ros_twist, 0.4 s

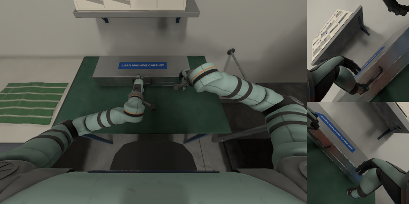R 448 -141 142, 8 0 -100, 100 0 8, 48, tips 12 9 104, 18 70 105, 3 70 105. L 469 64 109, 64 0 -77, -77 -1 -64, 39, tips 12 -14 105, 18 -65 105, 4 -65 105. Base. Head 0 54. Camera 130 0 547, 47 0 -88, 0 -100 0

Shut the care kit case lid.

right_twist: {linear: {x: -0.005, y: -0.002, z: 0.024}, angular: {x: 0.00, y: 0.05, z: 0.00}}
right_gripper: {position: 0.058}
right_thumb: {thumb_x: 0.000, thumb_y: -0.010, thumb_z: 0.000}
right_index: {index_x: 0.000, index_y: 0.009, index_z: 0.000}
right_middle: {middle_x: 0.000, middle_y: 0.010, middle_z: 0.000}
left_twist: {linear: {x: -0.024, y: -0.001, z: 0.044}, angular: {x: 0.00, y: 0.24, z: -0.01}}
left_gripper: {position: 0.049}
left_thumb: {thumb_x: 0.000, thumb_y: 0.012, thumb_z: 0.000}
left_index: {index_x: 0.000, index_y: -0.013, index_z: 0.000}
left_middle: {middle_x: 0.000, middle_y: -0.013, middle_z: 0.000}
cmd_vel: {linear: {x: 0.000, y: 0.000}, angular: {z: 0.000}}
head: {pan: 0.00, tilt: 0.00}
